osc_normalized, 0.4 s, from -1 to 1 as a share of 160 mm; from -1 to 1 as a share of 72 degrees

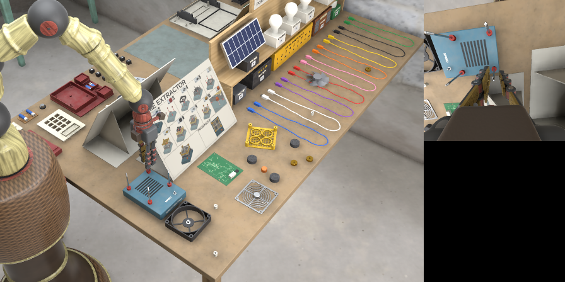R 474 -171 904, -2 -1 -100, -21 98 0, 23. Base. Camera -102 -1406 2323, 41 58 -70, 82 -58 0

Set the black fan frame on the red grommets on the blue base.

[-0.005, -0.079, 0.407, 0.002, 0.001, 0.054, 0.04, 0.000, 0.000, 0.000]
